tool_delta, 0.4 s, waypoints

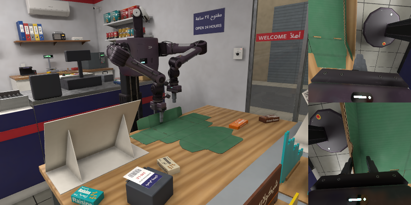R 10 454 1278, 0 100 0, 65 0 -76, 41. L 133 380 1465, 0 100 0, -65 0 76, 0. Base. Camera 493, -1 25 97, 100 5 0

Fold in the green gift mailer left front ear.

R500500499500500499505 L500501500500500499501 B500500500
